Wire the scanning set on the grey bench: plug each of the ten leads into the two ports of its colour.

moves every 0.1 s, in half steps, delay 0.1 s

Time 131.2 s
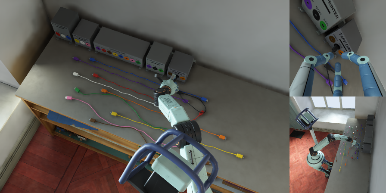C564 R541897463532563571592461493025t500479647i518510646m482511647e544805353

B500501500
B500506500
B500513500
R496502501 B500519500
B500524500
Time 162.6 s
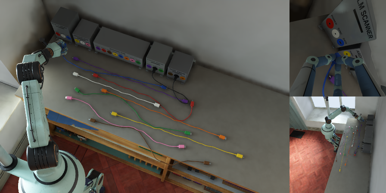C564 R372905532533559574591459493006t500485645i501502639m487508645e371806425

R498528530t499525483i495499498
R503518516
R504508507502500499500
Rt499526483i496499498
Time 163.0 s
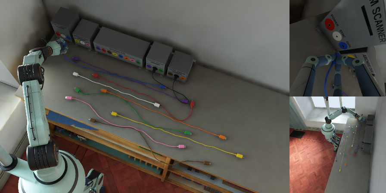C564 R372910537537559572590459487006t500485645i501502640m487508645e368817428

R500500500t499525483
Rt499525483i497498498
R501498502t499525483
R502498512503502500500t499525483
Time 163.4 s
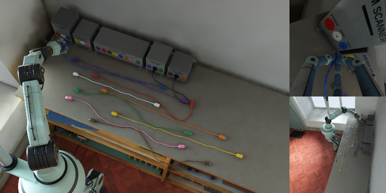C564 R373910537538559572590459486006t500485645i501502640m487508645e368817429

R502496522t499526483i498498499
R503496523504502499500t499526483
R505496522506502501500t498526483
R505498519t498526483m527471470
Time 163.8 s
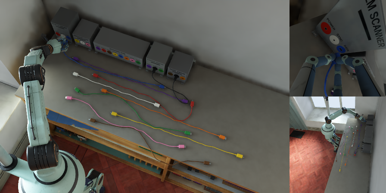C564 R373910541539557573590459484006t500485645i501502640m487508645e368820430

R506500513t498526483
R505502509502500499500t498526483i498498499
R504504505t498526483
R504504502t498526483i499498499
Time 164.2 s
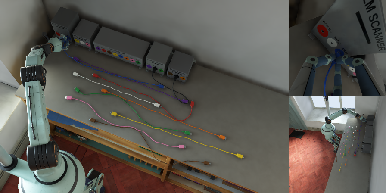C564 R374910544539556573590459483006t500485645i502502640m487508645e368823430

R506504501t498526483
R503500503t498526483
R498496504t498526483
R499496506t498526483m527472470
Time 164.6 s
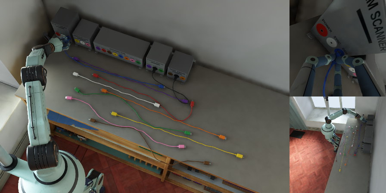C564 R375910544539556573590459483006t500485645i502502640m487508645e368824431

R502498509t498526483i499498500
R505500509t498526483
R506502511t498526483
R506502513t498526483
